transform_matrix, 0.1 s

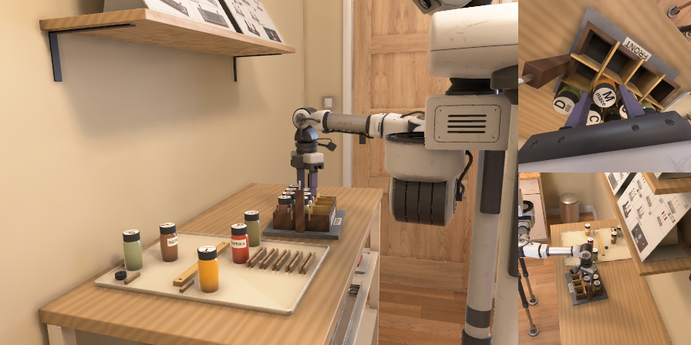R 571 -475 103, 0 1 -100, -76 65 1, 52. Base. Camera 249 817 422, 34 -92 -19, -94 -34 -4
matrix: -0.651 -0.759 -0.002 0.571 -0.759 0.651 0.006 -0.475 -0.003 0.005 -1.000 0.103; gripper: 0.052
base: 0.000 0.000 0.000

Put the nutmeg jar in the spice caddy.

matrix: -0.651 -0.759 -0.002 0.571 -0.759 0.651 0.007 -0.475 -0.004 0.006 -1.000 0.114
